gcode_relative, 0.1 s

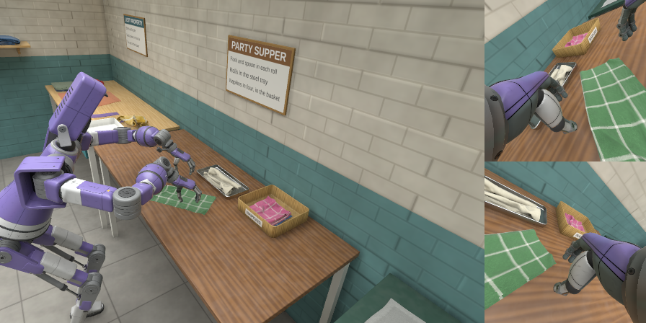R 604 -99 98, 8 -5 -100, 99 -13 9, 57, tips 15 11 124, 21 83 125, 4 83 125, -12 84 122. L 612 152 102, 4 -7 -100, -95 31 -6, 57, tips 15 -11 125, 21 -83 126, 4 -83 125, -13 -84 122. Base. Camera 442 -1285 937, 29 84 -46, 95 -30 7

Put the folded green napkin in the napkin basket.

T1 G91 G1 X-1.1 Y9.8 Z-3.7 A-0.1 B0.4 C-2.1 S57.3
T2 G91 G1 X1.2 Y0.1 Z-1.0 A-0.6 B0.5 C-2.0 S57.5
